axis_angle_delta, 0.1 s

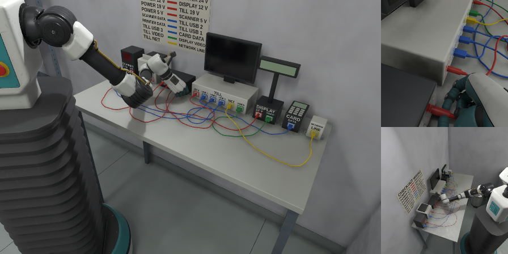R 375 -610 18, 47 -18 -87, -65 -73 -20, 0, tips 18 35 106, 20 57 107, 6 44 69, -10 40 61, -21 40 55. Base. Camera -853 -445 695, 79 -14 -59, -16 -99 3

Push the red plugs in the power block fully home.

position: 0.1 0.0 0.0; thumb: 0.1 0.8 -0.3; index: 0.1 -0.8 -0.4; middle: 0.0 0.0 -0.3; ring: 0.0 0.0 -0.3; little: 0.0 0.0 -0.2
base: 0.0 0.0 0.0
